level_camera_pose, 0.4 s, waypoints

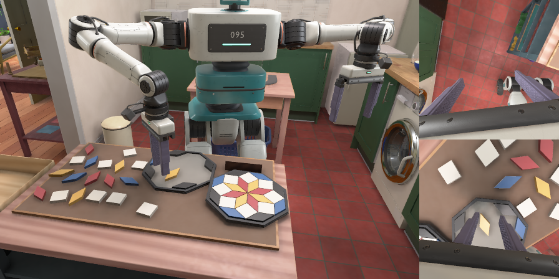R -142 489 731, 1 100 -1, -54 1 84, 51. L 476 378 881, 0 100 0, -96 0 -29, 128. Base. Camera 545, 1 48 88, 100 -1 0
R465622433501600499446501584051 L619595470500600500404500471128 B500500500

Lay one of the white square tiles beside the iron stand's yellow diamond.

R428622419500600500462500592051
